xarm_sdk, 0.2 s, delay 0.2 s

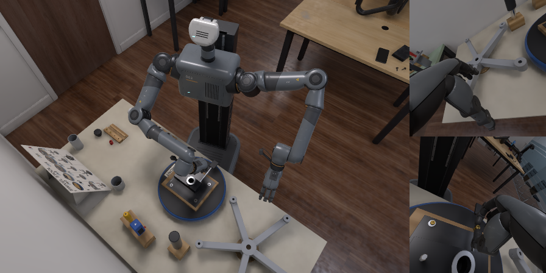R 415 74 151, 0 0 -100, -85 53 0, 1, tips 17 33 108, 25 56 109, 6 44 72, -13 40 64. L 420 427 201, -1 0 -100, -100 0 1, 96, tips 17 13 122, 29 -106 123, 6 -107 125, -18 -107 121. Base. Camera 1021 329 1516, -50 -18 -84, -33 94 -1
right.set_servo_cartesian([414.6, 74.4, 151.1, 180.0, -0.3, -122.2])
right.set_gripper_position(6)
right.move_thumb(17.4, 33.0, 107.8)
right.move_index(24.8, 56.5, 108.9)
right.move_middle(5.6, 44.0, 72.2)
right.move_ring(-13.1, 40.2, 64.5)
left.set_servo_cartesian([420.1, 427.0, 201.0, 179.6, 0.2, -90.1])
left.set_gripper_position(850)
left.move_thumb(16.9, 12.6, 122.0)
left.move_index(29.1, -106.0, 123.5)
left.move_middle(5.6, -106.9, 124.6)
left.move_ring(-18.0, -107.0, 121.0)
base.move(0.0, 0.0, 0.0)

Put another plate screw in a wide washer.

right.set_servo_cartesian([442.7, 143.6, 124.0, 179.9, 0.2, -119.2])
right.set_gripper_position(0)
right.move_thumb(16.9, 33.9, 107.4)
right.move_index(24.8, 55.6, 108.5)
right.move_middle(5.6, 44.0, 72.3)
right.move_ring(-13.2, 40.1, 64.5)
left.set_servo_cartesian([420.0, 426.8, 200.9, 179.7, 0.1, -90.1])
